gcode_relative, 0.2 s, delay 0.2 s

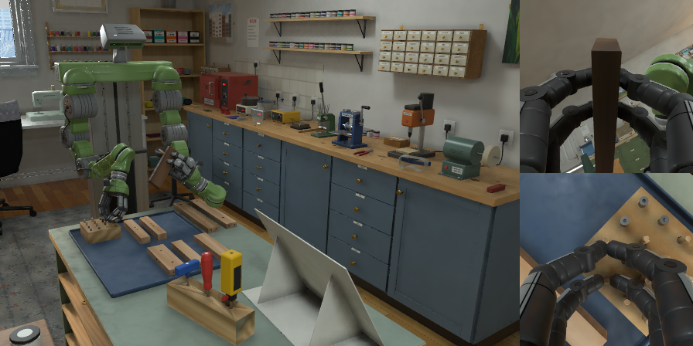R 486 -219 75, 35 -36 -87, -71 -70 0, 0, tips 19 -5 146, 18 7 146, -18 10 147, -18 -10 146. L 505 17 279, -18 -71 68, -86 -22 -46, 12, tips 19 13 145, 18 -15 145, -18 -15 145, -18 14 145. Base. Camera 2185 -688 747, -80 54 -28, 56 83 2

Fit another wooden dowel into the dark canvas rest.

T1 G91 G1 X0.3 Y-0.6 Z8.2
T2 G91 G1 X0.0 Y0.0 Z0.0 A0.0 B0.0 C0.0 S0.0
